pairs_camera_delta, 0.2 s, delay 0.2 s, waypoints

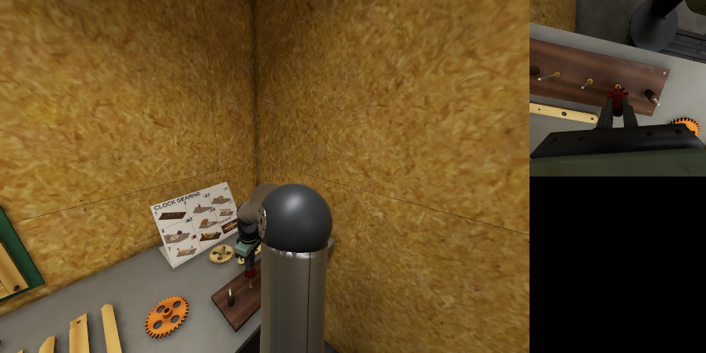R -55 333 664, 0 94 34, -46 30 -83, 15. Base. Camera 671, 0 -94 -34

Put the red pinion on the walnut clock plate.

position x=+0 y=+8 z=+3 grip=-15 | base forward=+0 left=+1 turn_left=+0.0
